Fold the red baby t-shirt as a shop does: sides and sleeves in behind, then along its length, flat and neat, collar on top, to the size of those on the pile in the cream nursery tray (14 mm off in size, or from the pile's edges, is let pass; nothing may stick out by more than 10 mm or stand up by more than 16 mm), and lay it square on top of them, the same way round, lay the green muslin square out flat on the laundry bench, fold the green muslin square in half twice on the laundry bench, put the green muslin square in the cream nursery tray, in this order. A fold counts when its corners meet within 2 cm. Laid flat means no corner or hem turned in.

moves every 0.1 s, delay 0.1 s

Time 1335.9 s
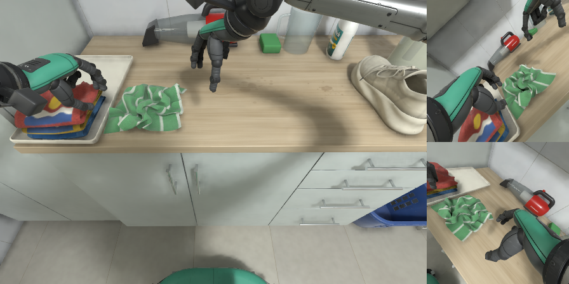C552 R493570355476596489460500592081t515499624i523595625m506595625r490540566l478539560e590529296 L434572340509593536473537411033t515477624i524429625m506429625r490460566l479461559e371528233 E500546

R488510490500503506500t500502500i501500500m500499500 L506505500497492511500
R488511491501504507500t500507500i500496500m500496500r500500499l500500499 L504505500497492511500
R488512490501504507500t500503500m500497500r500500501l501500500e502507499 L503506500497493510500
R489512490500504507500t500509500i500490500m500490500 L503507501497493509500i500499500
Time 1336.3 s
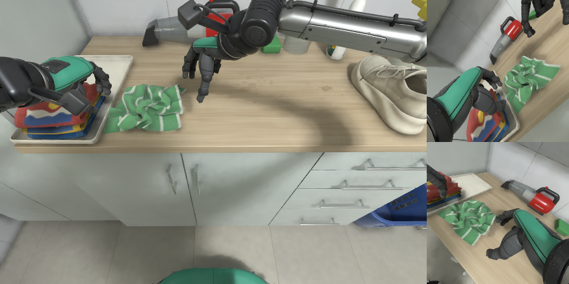C553 R488574351465593492465496594069t515506625i524590626m506590625r490540565l478539559e591533295 L435574340489594532479529407035t515478624i524429625m506428625r490460566l479461559e372535242 E500546

R489512491500504506500t500509500i500489500m500488500r500500501 L501509501496494507500
R489513492501503505500t500509500i500489500m500489500 L500511501496495506500
R487514492500503504500t500503500i500495500m500495500 L500512502496495506500e507516516
R487514492500503504500t500502500i500495500m500496500 L500513502495495506500
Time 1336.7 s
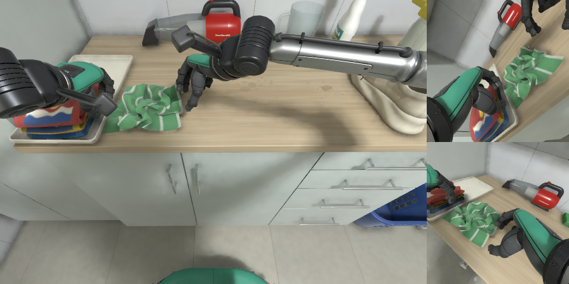C553 R482580347457590494471492595047t515516625i524578626m506577625r490540566l479539560e591537295 L435579340477594525485522403035t515478624i524428625m506428625r490460566l479461559e374541251 E500546

R488514493500503504500t500503500 L499515501495495505500
R490515493500503503500t500505499i500496499m500497499r500500499l500500499 L499515502496495505500
R492513495500503503500t499500500i500498500m500499500l500501500 L499514502496495505500
R494512496500503503500t499500500i500499500l500501500 L499512502496495505500
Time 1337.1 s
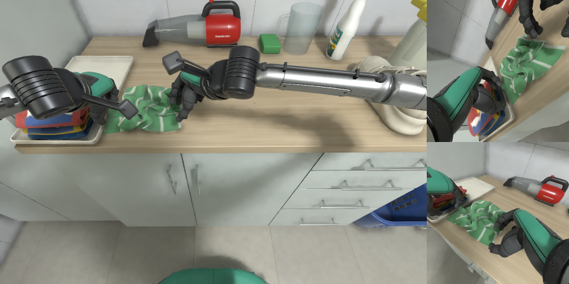C552 R477586344453588496476491597039t515519624i524574625m506574625r490540566l479539559e588542296 L434586341468594516491514401035t515478624i524428625m506428625r490460566l479461559e378547257 E500546

R496511497500502503500t500506500i500497500m500497500l500500499 L499511501497496504500
R497510498500502502500t500501500i500499500m501500500l500499500 L499510501499498503500
R498509500t501509499i500496499m500496499r500500499l500500499 L499510500
R498509500t500499500i500501500m500501500r500500501l500500501 L498509500
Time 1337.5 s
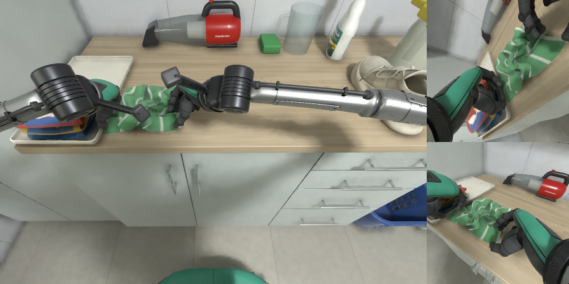C552 R475591344449586497479491597036t515522624i524572625m506573625r490540566l479539559e587547295 L434591341463592511495510401035t515478624i524428625m506428625r490460566l479461559e380551261 E500546

R499508500 L498509499
R499507500m500501501e499500501 L499508500
R499507500 L499507500
R499506500t500499500 L499507500
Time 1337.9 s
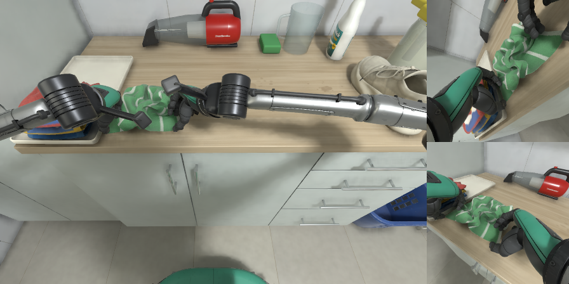C552 R475595344449586498479491597036t515521624i524572625m506573625r490540566l478539560e586549295 L433594341463592511495510401035t515478624i524428625m506428625r490460566l479461559e380552261 E500546

R500505499 L498506499
R500504499 L498505499
R500504500 L499505500
R499504500 L499505500
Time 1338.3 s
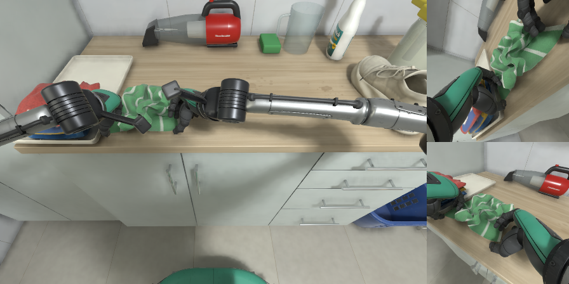C552 R475597344449586498479491597037t515521624i524573625m506573626r490540566l478539560e586550295 L432597341463592511495510401035t515478624i524428625m506428625r490460566l479461559e380552260 E500546

R499503500 L499504500
R500502500 L499503499
L500501499
Lt500501501
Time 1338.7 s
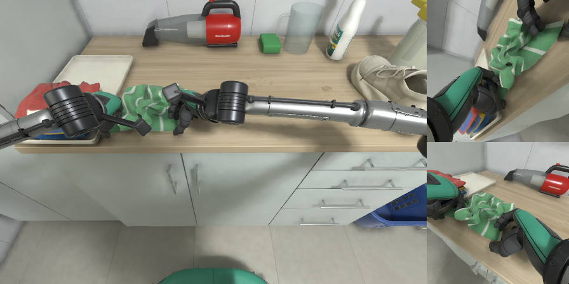C552 R474598344449586498479491597036t515521624i524573625m506573626r490540566l478539560e585551295 L432599341463592511495510401035t515477624i524428625m506428625r490460566l479461559e380553259 E500546

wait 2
R499500500502500500500t499500500m500499500 L500501501501500500500t501499500i500501500m500501500
R499501501504500501500t500507499i500497500m500496499r500501498l501500499 L500502501502500500500t501494499i499504499m500504499r500500499l500500499
R499501502504500501500t500513498i499494499m500493498r500500497l501500497 L500502502502500500500t502487497i499507499m500507498r500500497l501499498
R500501503503500500500t500514498i499493499r500500497 L499502503502500500500t502486497i499507499l501500497
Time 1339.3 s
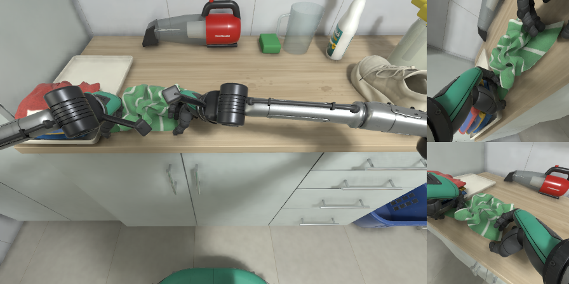C552 R474598344449586500479488597035t516522624i524572625m506572625r490540566l479539560e586551295 L432598341463592512495511401033t514478624i524429625m506429625r490460566l479461559e380553260 E500546

R499501503502500500500t501515496i499492498m500492498r500500497l501500497 L500501503502500500500t502484496i499508499m500507498r500500497l501499497
R499500502502500501500t501514496i500491498m500492498r500500497l501500497 L500500502502500500500t501490498m500505499r500500497
R500499501503500501500t501512496i500492498m500492498r500500497 L501500502502500499500t500495499r500500497l500500498
R500499502503500501500i500494499m500494499r500500497l500500498 L500500502503500499500t500498500i500503500m500503500r500500497l500500498
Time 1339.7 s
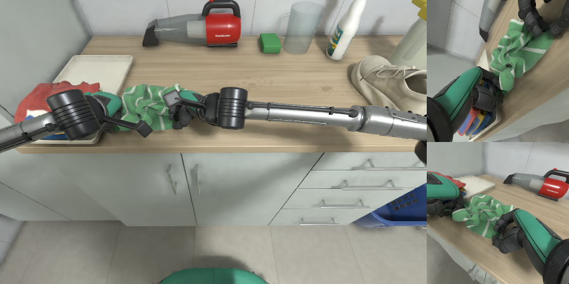C553 R474599345448586503479484597007t517540620i523562623m506562623r490540562l479539556e586553294 L432599342463592515495514401007t516460621i523438624m506437623r490460562l479460556e380553259 E500546

R500500502503500501500t500505499i500496500m500496500r500500497l500500498 L500499502503500500500t500498500i500503500m500504500r500500497l500500498
R499500502i500497500m500497500l500500498 L500499502t500497499i500504499l500499498
R499499502t500504499i499496499m500496499r500501498l500501498 L501500502t500495499i500504499m500504499r500499497l500499498
R499499503499500500500t500505499i499495499m500495499 L500499502499500500500t500495499i500504499m500503499l500499498
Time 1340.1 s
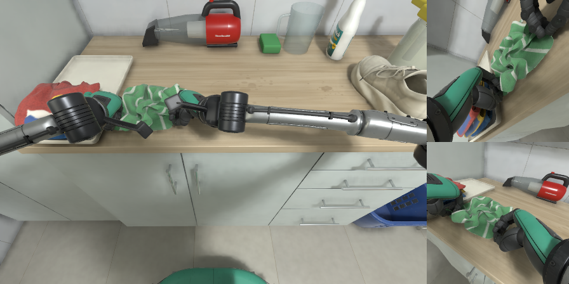C552 R474598346447585506480480596000t517546619i523557623m506556622r490540559l479539553e586554294 L432599343463591518496517402000t516457620i522442624m506442623r491460559l479460553e380554259 E500546

R500499503498500499500t500506498i499495499r500501499l500501499 L500499503498500500500
R500499502498500499500i500495499m500496499r499501499l500501499 L500499503498500500500t500494498i500504499m499504499r499499499l500499499
R500499503497500499500t501507497i500494498m499495498 L500499503497500500500i499505499
R499498503497500499500r499501499l500501499 L500499503497500500500t500493498r499499499
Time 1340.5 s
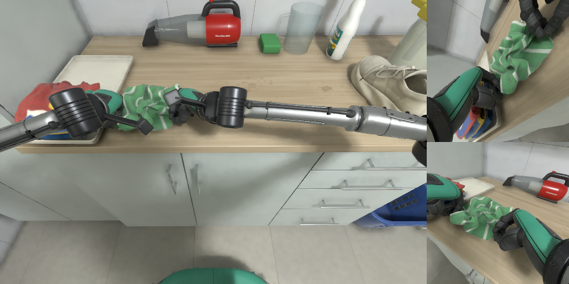C552 R474598347448585504480483596000t516547620i523556623m506554623r490541557l479541552e585553295 L432599344463592516496515401000t516456621i523443624m506444622r490459557l478459551e381554260 E500546

R499498502498500500500t501508497i499494498r500501499 Lt501492497i499506498m500503499r500498499
R500500500 L500499500499500500500t501491497i499507498m500504499
Rm500496499r500502499 Lt501491496
Ri498493498 Lt501490496i499508498m500504499
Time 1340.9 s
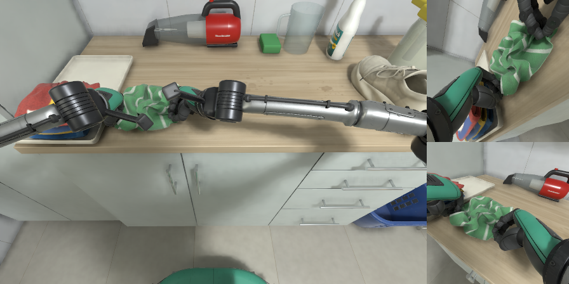C552 R473598348449586502479486597000t517547620i523555624m505553622r490542556l478542551e584552295 L432599345463592513495512401000t516456621i523443624m506446622r490457556l478458551e381554261 E500546

L500500500t501489495i499508497m500504498
Rt500509497m500496498 Lt501488495i499509497m500505498
hold
Ri499493497m500496498
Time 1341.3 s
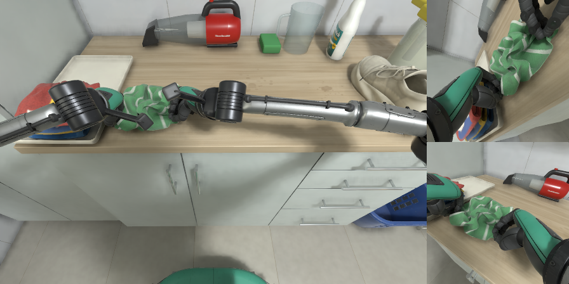C552 R473598348448586502479486597000t517547620i523555624m505552623r490543556l478542551e584552295 L432599345463592513495512401000t517456621i523443625m506447622r490457556l478458551e381554261 E500546

Rt501510496i499492497m500495498 Lt501488495
Li498510497
hold
Ri499491497 Lm500503499
Lt501492497i498509497m500502500
Rm500495498 Lt500498500i499505498m500499501
Lt500500501m500499501
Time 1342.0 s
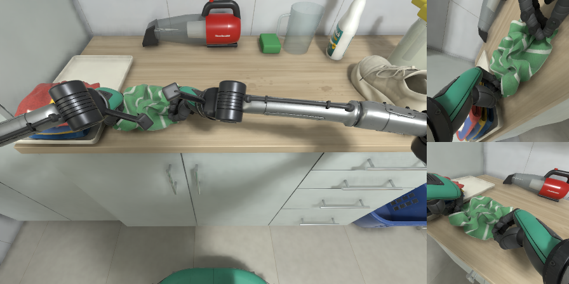C552 R473598348448586502479486597000t517547621i524554625m505551623r490543556l478542551e584552295 L432599345463592513495512401000t516453621i524444625m506449622r490457556l478458551e381554261 E500546

Rt501511496 Lt500499500
Rt501511495m500495497
Lt500497499
R500499500i497491497m500494497 L500499500i499504499m500501500
R500498500499500499500 L500498500t500496499
R501496500 L500496500
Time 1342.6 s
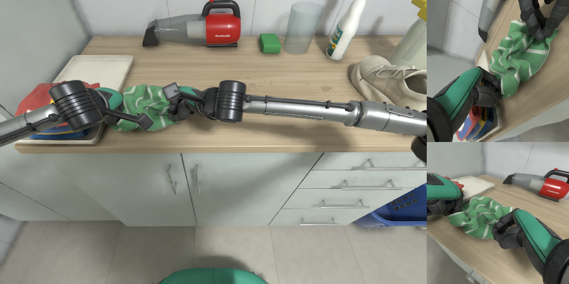C552 R473598348449586501479486597000t517548621i524555625m506551623r490543556l478542551e584552295 L432598345463592512495512401000t516454622i523446625m506448623r490457556l478458551e381554261 E500546

R501495500499500499500t500511495 L500495500499500500500t500495498i499505498m500502500
R501494500499500498500 L500494500
R502493500498500498500 L501493501499500500500t500494497i499506498
R502492499498500498500e501489503 L501492501499500501500t500493497m500503499
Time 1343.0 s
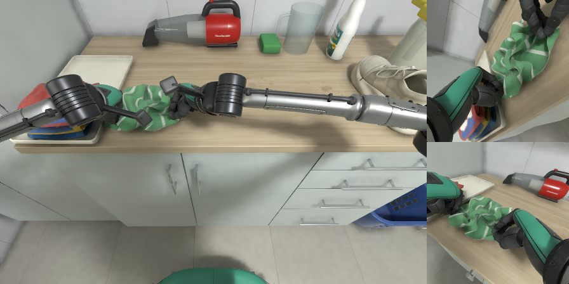C552 R474596348451587500479488597000t517547621i523555625m506550623r490543556l478542551e584550296 L432596345463592512495511401000t516454622i523446625m506449623r490457556l478458551e381554262 E500546

R503490500498500498500 L501491500499500501500t501491496i498507497m500503498
R504489499499500498500 L501489500499500499500t501489496i498508497m500504498
R506488498502501497500 L501487500501501497500t501487494i498509496m500505497e497492498
R508488497504502497500 L502487499503501496500t501486494e495491495
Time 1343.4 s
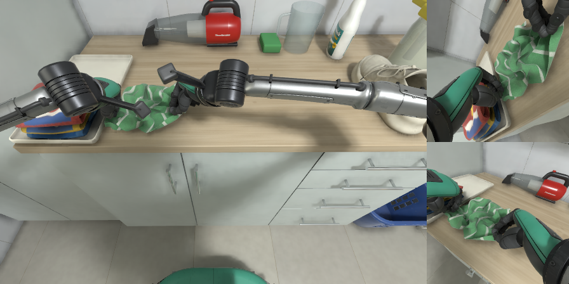C553 R476591347453588498479491597000t517547621i523555625m506550623r490543556l478542551e585545297 L433592345464593511495510401000t516453622i523446625m506450623r490457556l478458551e382553263 E500546

R511486497505502497500 L504487499504501495500
R513486497505501496500 L505486499504501495500t500494498i499506498m500502499r500499498l500499498
R515486497504501496500 L505486499503501496500t499504501i500501500m500497502
R515486496504501497500 L506485499503501496500t499504501r500500501l500500501
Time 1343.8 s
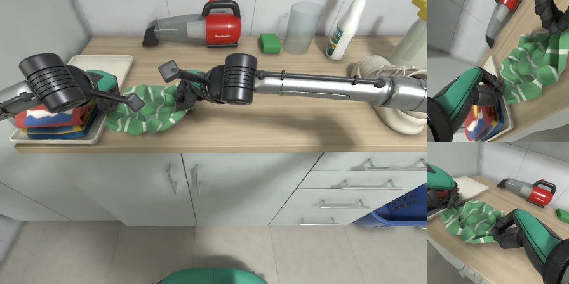C552 R481586346458591506481485597000t517547621i523554625m506550623r490543556l478542551e588542296 L434586345471594516495516401000t516453622i524446625m506450623r490456555l478458550e380550261 E500546

R516486496503501497500 L506485498503501496500i499501500r500502503l501502503
R515487496503501497500 L505487498502501497500r500502504l501502504
R513489497503501498500 L505489499502501497500t499501500r500501503
R510493498502501498500 L503492499r500501503l501501502
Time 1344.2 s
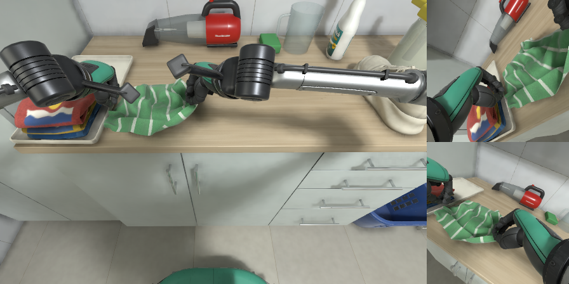C552 R488580345462592512482480596000t517547621i523554625m506550623r490543556l478542551e593539293 L437580345476595521494520402000t516456623i524446625m506448625r490458558l478459553e379548260 E500546

R504497499 Lt500499500i500502499
L501499500t500499500l500500501
Rt501512495
L500500500
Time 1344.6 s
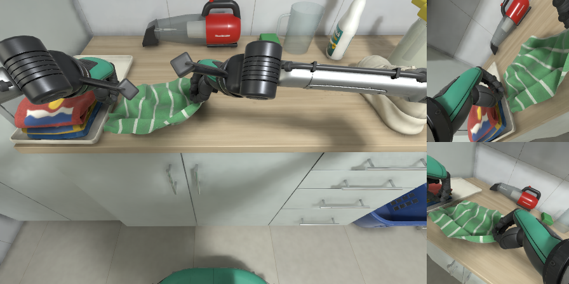C552 R490579345463592513482479596000t517547621i523554625m506550623r490543556l478542551e595538292 L438579345477595521494520402000t516456623i524447625m506447625r490459560l479460554e379548260 E500546

Lm500501500
Ri498490496
hold
R502500500e502497499 Lt500500501i499501500m500500499r500500501l501500501
R505501500e504497498 L501500500500501499500t500502501i500499500m500499500r500500502l500500502
R508502499500501500500e504498497 L502501500499501498500t500506501i500497500m500496500r499499503
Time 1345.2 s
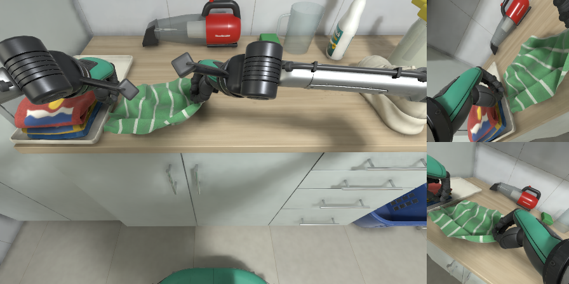C552 R490579345463592513482479596000t517547621i523554625m506550623r490543556l478542551e595538292 L438579345477595521494520402000t516457623i524447625m506448625r490459561l479460555e379548260 E500546

R509503499500501499500 L502501500498501498500t499507501i500497500m500496501r499499503l500500502
R511503500 L502500500498501498500t500507501i500495501m500494501r500500502l500500502
R512505500499500498500 L503501499497501498500t500505500r500500502
R513505500499501498500 L503501499497501498500t500505500i500495500m500495500r500501501l500500501
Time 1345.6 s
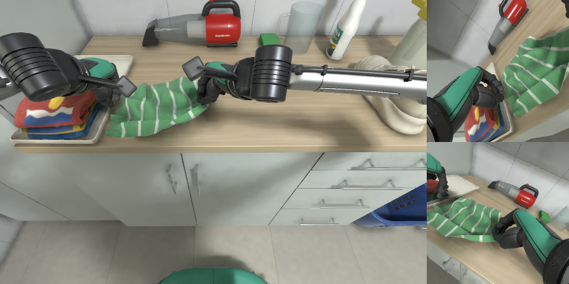C552 R495580345465593513483480596000t517547621i523554625m506550623r490543556l478542551e598537290 L439579345480596519493518402007t515464625i524442626m506442626r490458564l478460558e379548260 E500546

R514505500500501498500 L503502500497501498500r500501501
R514505500500501498500 L503502500497501498500t500504500i500496500m500497500r500501501
R514505500 L503501499497502497500t500503500i500497500m500497500l501501501
R514505499500501498500 L503501499497502497500t500505500i500496500m500495500
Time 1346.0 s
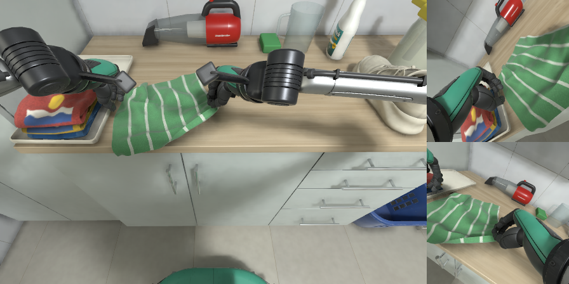C553 R501583345467594513484481597000t517547621i523554625m506550623r490543556l478542551e601538287 L441580344484598515491513401016t515468624i524438625m506438625r490459565l478460558e379548260 E500546

R515505499 L503502500497501498500
R514505500499501498500 L503502500497501498500t500504500i500496500m500496500
R514506500 L503501500497502498500t500503500i500496500m500497500
R513505500500501498500 L503501500497502497500t500504500i500495500m500496500
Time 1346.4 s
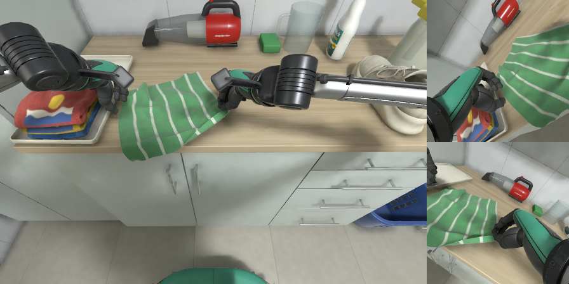C552 R507585345470595513485482597000t517547621i523554625m506550623r490543556l478542551e605538284 L442581344488599510489509401025t515473624i524434625m506433625r490459566l479461559e379548261 E500546

R513504500 L503501499497501497500t500504500
R512504500500501499500 L502502499498501498500t500504500i500496500m500496500
R511504500499501499500e505496495 L502501500498501498500
R510503500499500498500 L502501500498501498500t500503500i500497500m500497500
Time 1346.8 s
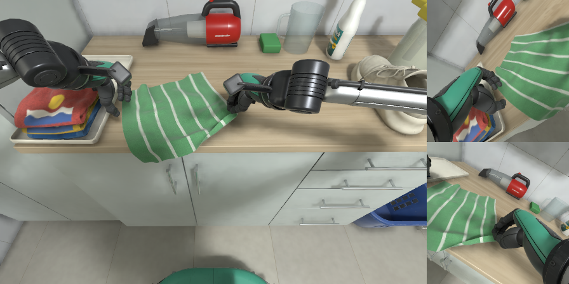C552 R513588345472595513486482597000t517547621i523554625m506550623r490543556l478542551e608539281 L443582344492599507488506401034t515477624i524428625m506429625r490459566l479461559e380548261 E500546

R509503500 L502501500498501499500
R506502499
hold
hold
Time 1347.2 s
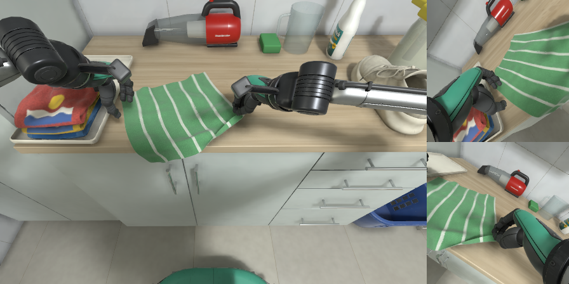C552 R516589345474596513485483597000t517547622i523555625m506550623r490543556l478542551e610537279 L444583344493600504487503401038t515480624i524426625m506426625r490459566l479461559e380549262 E500546

hold
hold
R500500500
hold
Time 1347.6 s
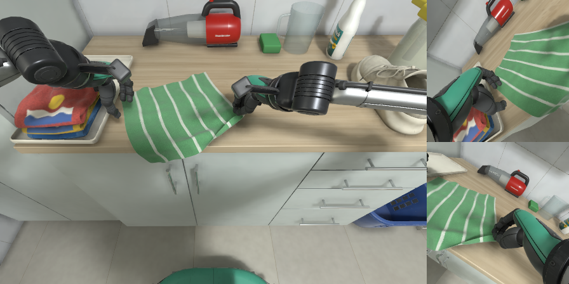C552 R516589345474596513485483597000t517547622i523555625m506550623r490543556l478542551e610537279 L444583344493600505487504401038t515480624i524426625m506426625r490459566l479461559e380549262 E500546

hold
hold
B502498500
B508490500
R501500501500501500500 B517478500
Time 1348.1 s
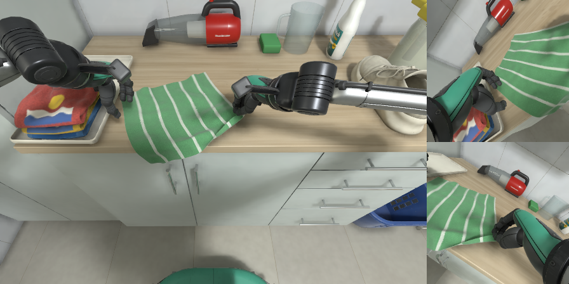C552 R516589345474596513485483597000t517547622i523555625m506550623r490543556l478542551e610538279 L444583344493600505487504401038t515480624i524426625m506426625r490459566l479461559e380549262 E500546

L505500503499500500500 B524469501
B528465501
L503500502 B526467500
B520475500
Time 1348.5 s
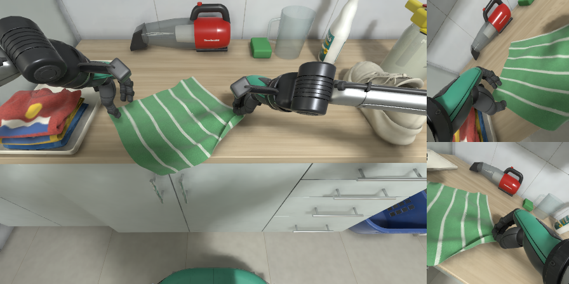C553 R516589345474596513486483598000t517547622i523555625m506550623r490543556l478542551e610538279 L444582344493600504487503401038t515480624i524426625m506426625r490459566l479461559e380549262 E500546

B510488500
hold
L495499496
hold
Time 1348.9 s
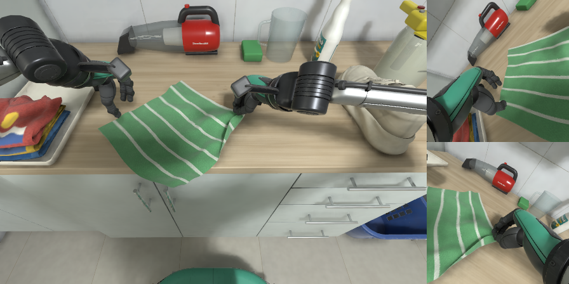C553 R516589345474596513486483598000t517547622i523555625m506550623r490543556l478542551e610537279 L444583344493600504487503401038t515480624i524426625m506426625r490459566l479461559e380549262 E500546

hold
hold
hold
hold
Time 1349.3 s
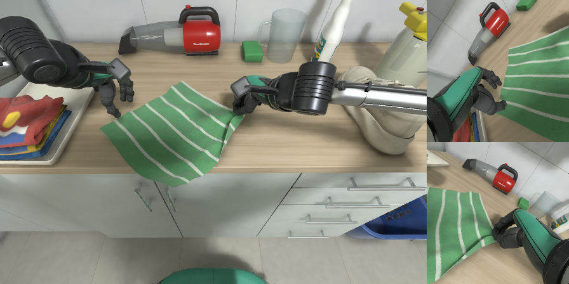C553 R516589345474596513486483598000t517547622i523555625m506550623r490543556l478542551e610538279 L444583344493600504487503401038t515480624i524426625m506426625r490459566l479461559e380549261 E500546

hold
hold
hold
R502500503500499500500 L500498500
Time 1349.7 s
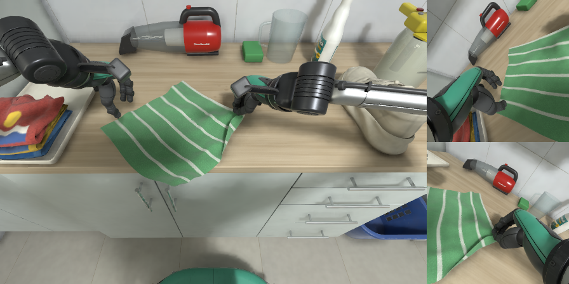C552 R516589345474596513486483598000t517547622i523555625m506550623r490543556l478542551e610538279 L444583344494600504487503401038t515480624i524426625m506426625r490459566l479461559e380549262 E500546

R503500505500498500500 L499496499
R504499507501497500500 L499495499501500499500
R505500508501496499500 L500494500
R505501509501496499500 L500494500501500499500
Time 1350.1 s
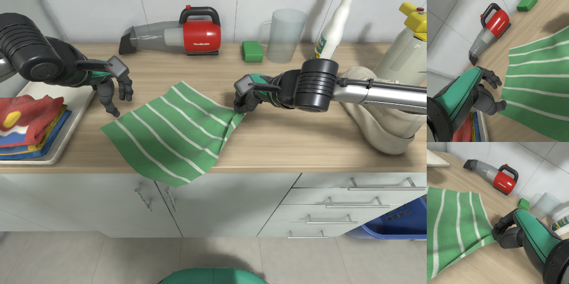C552 R517589347474596513483482597000t517547622i523555625m506550623r490543556l478542551e611537279 L444581344494600505487504401038t515480624i524426625m506426625r490459566l479461559e380548261 E500546

R506501510500496500500 L499493500
R506500510500495500500 L499493499501500499500
R507500511501495499500 L499492499
R507500511501495499500 L499492499501500499500
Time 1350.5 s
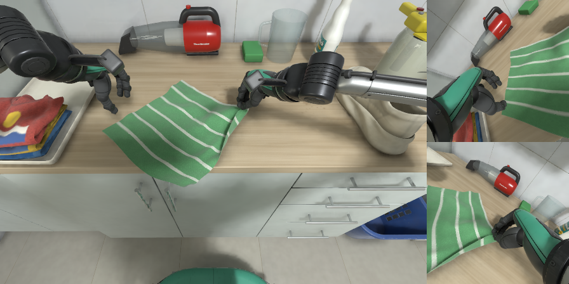C553 R519589351474596511477482596000t517547622i523555625m506550623r490543556l478542551e611537278 L444578343495600506487505401038t515480624i524426625m506426625r490459566l479461559e379547261 E500546

R507500512501495500500 L499492499502500499500
R507500513501495500500 L499492499
R508501513501495500500 L499492499501501499500
R507500512501495499500 L499491499501501498500
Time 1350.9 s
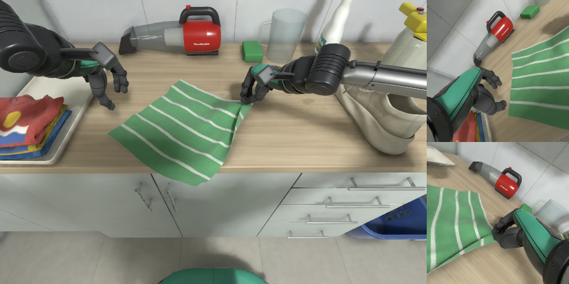C552 R522589356474596511469481593000t517547622i523555625m506550623r490543556l478542551e611536278 L443575343497600508487508401038t515480624i524426625m506426625r490459566l479461559e378546260 E500546

R507500512501495499500 L499492499501500498500
R507501512501494499500 L499492499501500499500
R508501512501494499500 L499492499502500499500
R507500512501495500500e497495504 L500492499
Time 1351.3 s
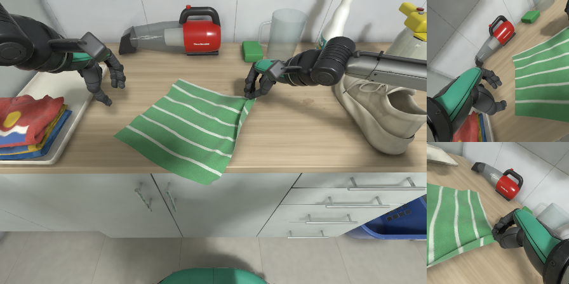C552 R525590362474596510461480590000t517547622i523555625m506550623r490543556l478542551e610535279 L443571343499600510486510401038t515480624i524426625m506426625r490459566l479461559e378545259 E500546

R507500511501496500500 L500492499501500499500
R507500511501496499500 L499492500
R506500510501496499500 L499493500501500499500
R505500509500496500500 L499494499501500499500
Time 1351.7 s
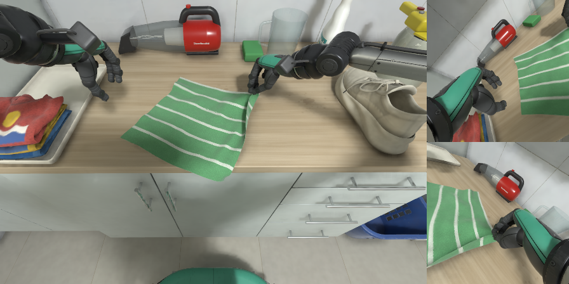C553 R528590367474596509455480587000t517547622i523555625m506549622r490543556l478542551e609533280 L443568343500599512486512402038t515480624i524426625m506426625r490459566l479461559e377544258 E500546

R505500509500496500500 L499494499501500499500
R505500508501497500500 L500494499
R504501506501497500500 L500496500
L500498500
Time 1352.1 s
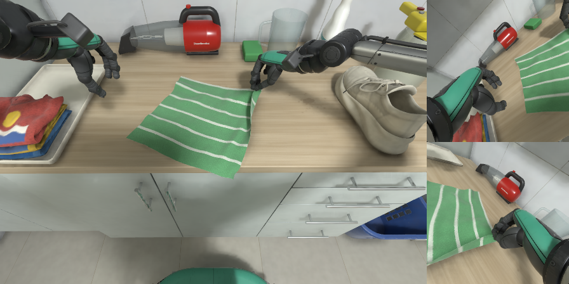C553 R531590371474596508450479584000t517547622i523555625m506549622r490543556l478542551e608534282 L442565342501599513487513402038t515480624i524426625m506426625r490459566l479461559e377543257 E500546

hold
R500499500
hold
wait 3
R499500503500499499500
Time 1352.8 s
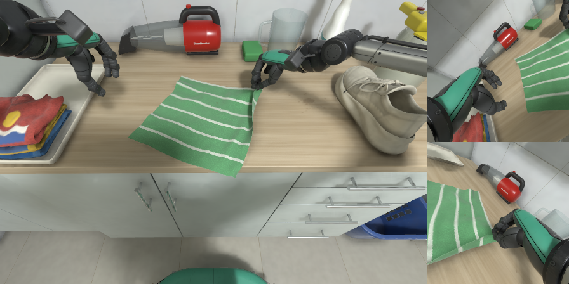C553 R531590371474596508448479583000t517547622i523555625m506549622r490543556l478542551e608535282 L442565343501599513487513402038t515480624i524426625m506426625r490459566l479461559e377543257 E500546

R499500506501497500500
R499500508501496500500
R500501509501496500500
R499500510501495500500
